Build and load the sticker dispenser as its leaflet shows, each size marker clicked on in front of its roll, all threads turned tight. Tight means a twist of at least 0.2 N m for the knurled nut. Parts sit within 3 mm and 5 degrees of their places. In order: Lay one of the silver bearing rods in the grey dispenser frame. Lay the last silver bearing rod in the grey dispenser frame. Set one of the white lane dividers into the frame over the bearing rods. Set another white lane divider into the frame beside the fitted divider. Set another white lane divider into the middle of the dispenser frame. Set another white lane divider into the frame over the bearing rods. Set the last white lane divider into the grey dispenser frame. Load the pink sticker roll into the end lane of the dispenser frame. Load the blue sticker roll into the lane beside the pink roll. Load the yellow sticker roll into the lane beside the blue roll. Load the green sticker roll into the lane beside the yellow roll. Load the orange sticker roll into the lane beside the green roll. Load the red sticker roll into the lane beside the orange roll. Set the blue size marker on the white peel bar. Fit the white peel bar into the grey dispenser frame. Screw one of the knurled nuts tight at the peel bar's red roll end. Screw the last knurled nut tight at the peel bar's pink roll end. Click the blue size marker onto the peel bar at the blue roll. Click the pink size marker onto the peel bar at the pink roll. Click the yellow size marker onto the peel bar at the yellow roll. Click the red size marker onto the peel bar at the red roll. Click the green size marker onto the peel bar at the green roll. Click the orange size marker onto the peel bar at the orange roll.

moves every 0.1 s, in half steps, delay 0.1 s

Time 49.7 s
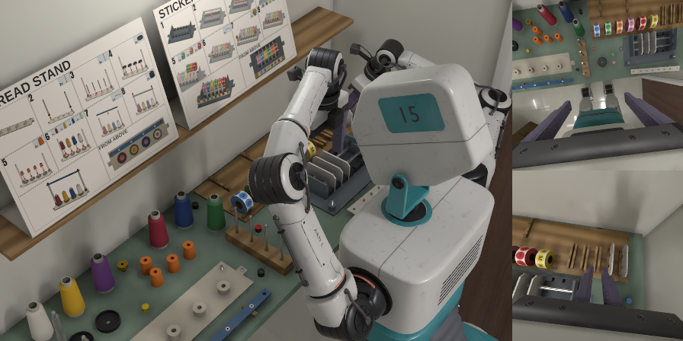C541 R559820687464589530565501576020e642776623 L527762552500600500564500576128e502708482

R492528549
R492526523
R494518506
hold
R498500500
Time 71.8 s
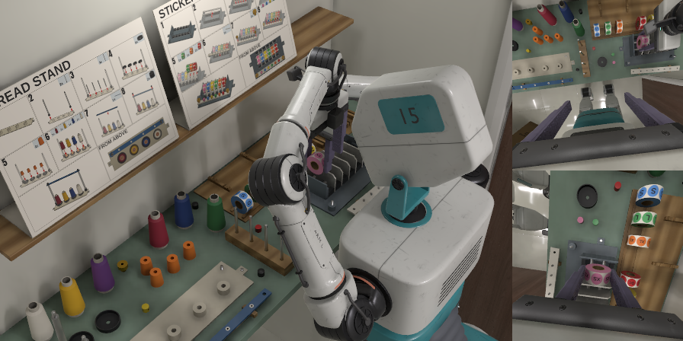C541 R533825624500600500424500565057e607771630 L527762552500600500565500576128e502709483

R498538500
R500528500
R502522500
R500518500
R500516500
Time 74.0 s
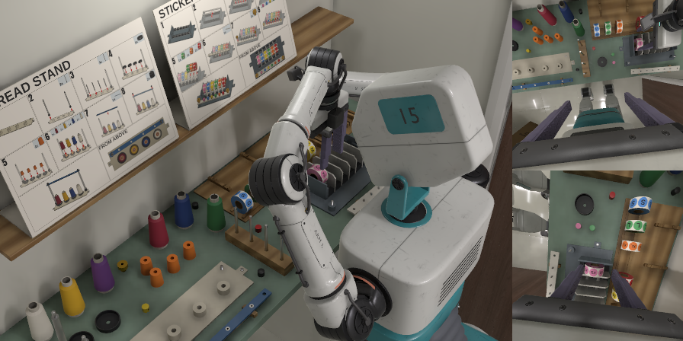C541 R527817621498600503424497565068e600768629 L527762552500600500564500576128e502709483

R404508455509500511500
R406508455509500511500e424492476
R406506453509500511500e428488471
R406504453509500511500
R408508457507500512500
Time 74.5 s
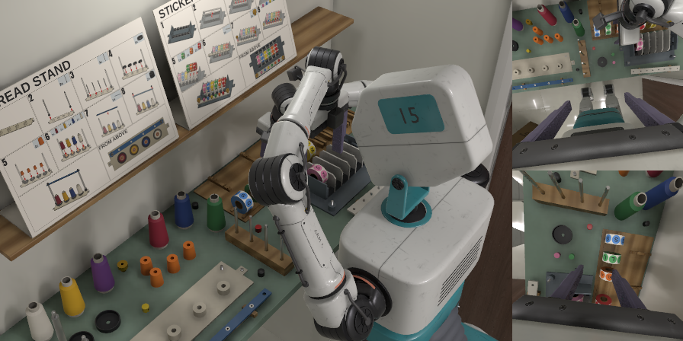C541 R501819608489599511425485564068e579766623 L527762552500600500565500576128e502709483

R421522468507498510500
R440534478505498508500
R465536493502500506500
R484528501
R496516502
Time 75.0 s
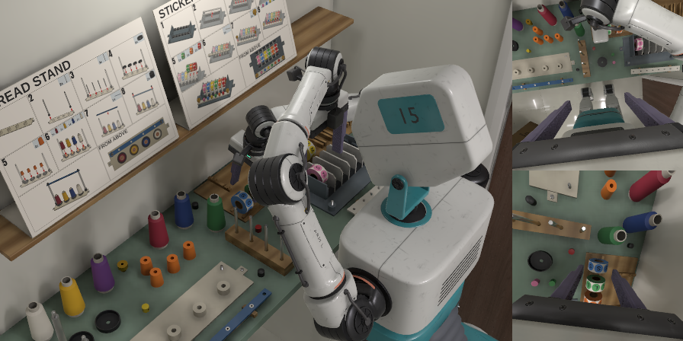C541 R483825601482597516426476563068e565768615 L527762552500600500565500576128e502709483

hold
hold
R500500500
hold
hold
R496526504
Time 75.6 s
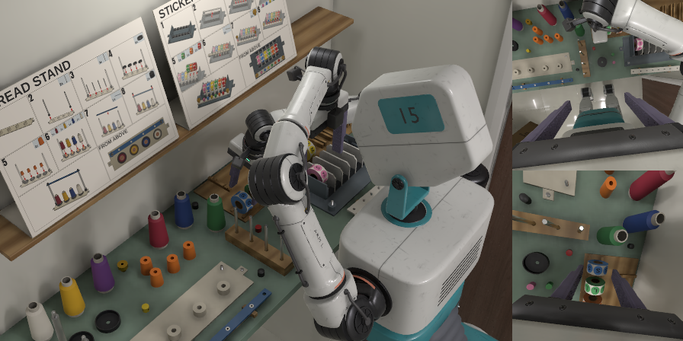C541 R482827601482597516426476563068e565769615 L527762552500600500565500576128e502709483

R493550511
R491558511
R493548509
R496528504
hold
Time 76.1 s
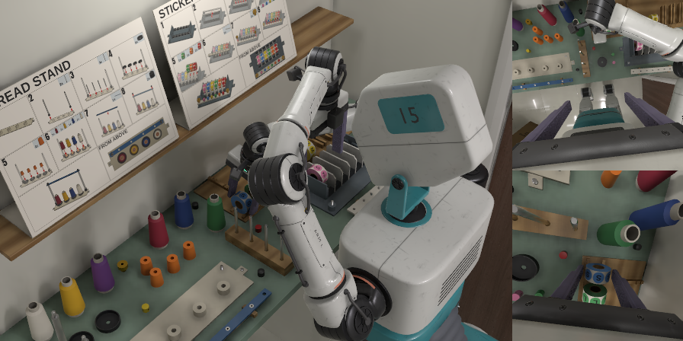C541 R481839603482597516426476563068e565775615 L527762552500600500564500576128e502709483

hold
hold
R500500500500500500496
hold
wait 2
R500500500500500500496
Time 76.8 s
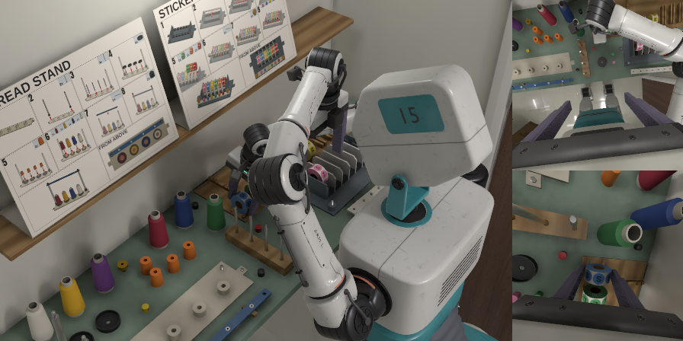C541 R481839603482597516426476563064e565775615 L527762552500600500564500576128e502709483

hold
R500500500500500500496
hold
R500500500500500500496
hold
R502480500
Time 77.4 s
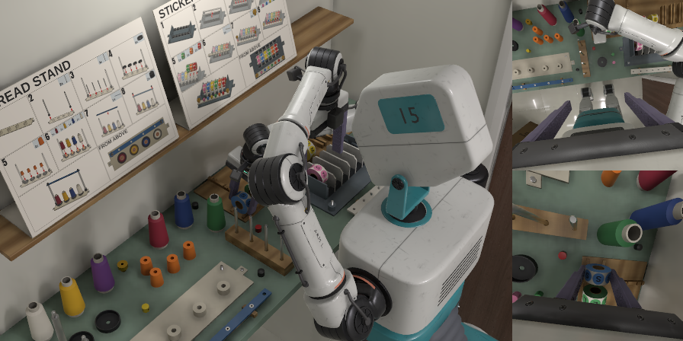C541 R481839603482597516426476563057e565775615 L527762552500600500564500576128e502709483

R506446500
R522422498
R548422498
R571438513498500496500
R587462534493500490500
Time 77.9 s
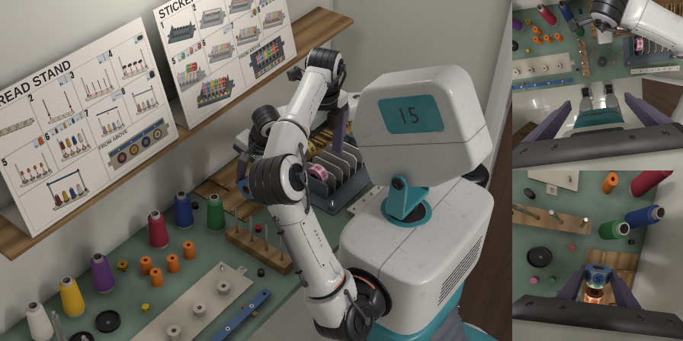C541 R488823603481597516426475563057e569769618 L527762552500600500564500576128e502709483

R596480549491500489500
R598488553491500489500
R598488553491500489500
R596488555491500487500
R596488555491500487500
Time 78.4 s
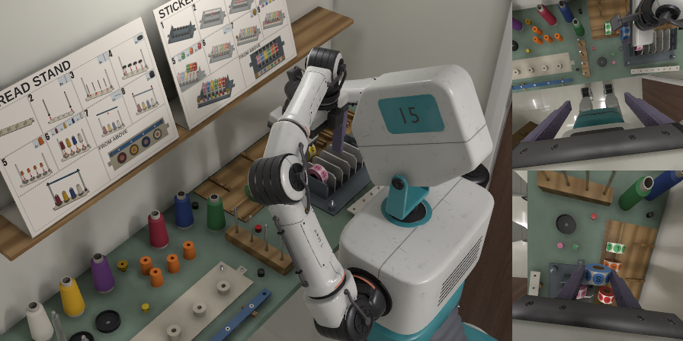C541 R514818616490599508424487564057e590767627 L527762552500600500565500576128e502709483

R596488555491500489500
R590496549491500491500
R575512542493502490500
R552526528495502492500
R523532514
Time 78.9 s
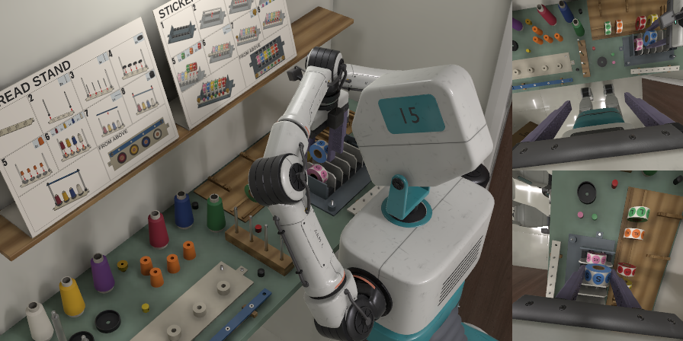C541 R537818629499600501424499565057e609769630 L527762552500600500565500576128e502709483

R506524504
R500512500
hold
hold
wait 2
R500518500
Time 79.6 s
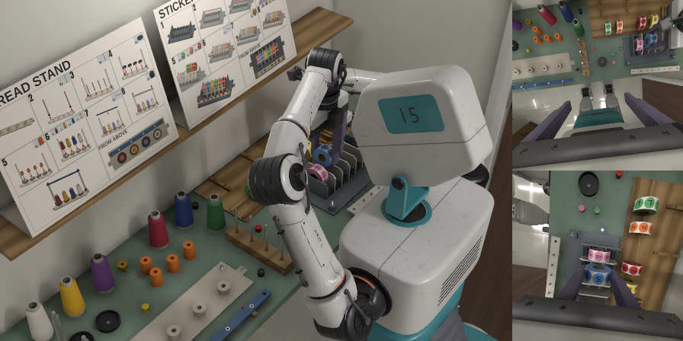C541 R539822630500600500424500565057e612771630 L527762552500600500564500576128e502709483

R500536500502498498500
R500542500
R498536500500500500500e502504500
R500528502
R500520500
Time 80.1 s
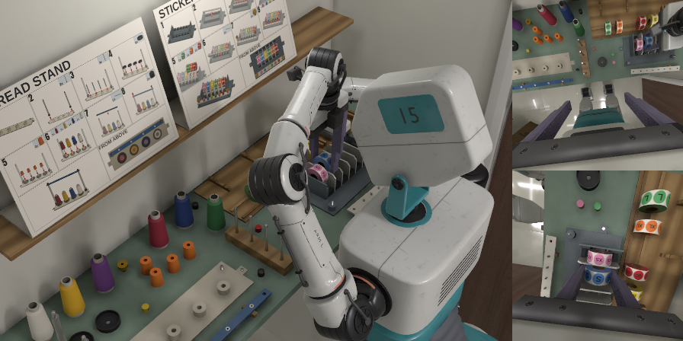C541 R539830630501600501424500565057e612774630 L527762552500600500564500576128e502709483

R500518500
R500516500
hold
hold
R500500500
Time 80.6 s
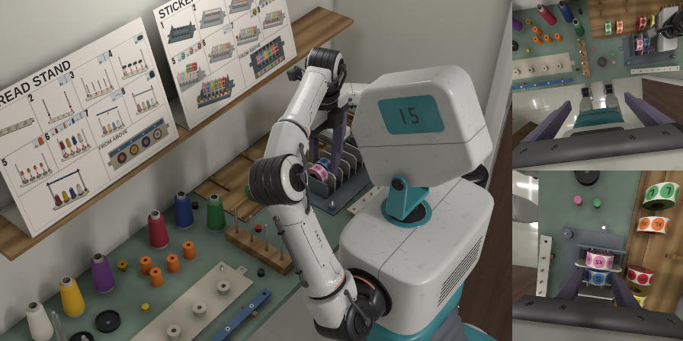C541 R539835631501600501424500565057e613775630 L527762552500600500565500576128e502709483

hold
hold
R500500500500500500511
hold
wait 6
R500484500
